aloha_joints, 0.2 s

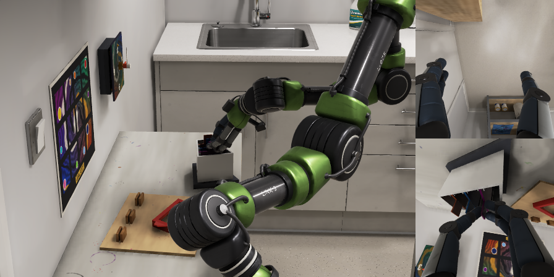R joints -30 -13 110 -58 -81 -65, 488 -140 110, 58 -1 -81, -26 95 -20, 2, tips 0 -11 146, 12 8 147, -12 8 147. L joints 59 33 64 -37 -115 -70, 308 719 128, 0 0 -100, -100 0 0, 126, tips 0 75 145, 12 -74 147, -12 -74 147. Torso joints 763. Base. Camera 237 1572 823, 14 -92 -37, -99 -15 0
[1.031, 0.572, 1.113, -0.652, -2.000, -1.215, 1.00, 0.000, 0.075, 0.145, 0.012, -0.074, 0.147, -0.012, -0.074, 0.147, -0.522, -0.227, 1.926, -1.016, -1.409, -1.127, 0.01, 0.000, -0.011, 0.146, 0.012, 0.008, 0.147, -0.012, 0.008, 0.147, 0.763, 0.000, 0.000, 0.000]

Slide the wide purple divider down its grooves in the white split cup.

[1.031, 0.573, 1.112, -0.652, -2.000, -1.214, 1.00, 0.000, 0.075, 0.145, 0.012, -0.074, 0.147, -0.012, -0.074, 0.147, -0.523, -0.226, 1.924, -1.015, -1.410, -1.128, 0.05, 0.000, -0.014, 0.146, 0.012, 0.011, 0.147, -0.012, 0.011, 0.147, 0.763, 0.000, 0.000, 0.000]
